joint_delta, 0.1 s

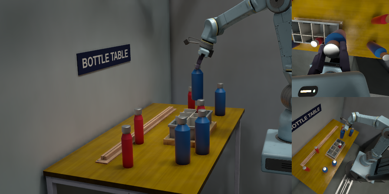R joints -22 7 -41 110 10 55 118, 507 -81 292, 39 11 -92, 27 -96 0, 31. Torso joints 540. Base. Camera 89 1539 515, 38 -90 -22, -92 -38 -4

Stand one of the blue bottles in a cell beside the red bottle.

R442483521490451497596469 B500500500
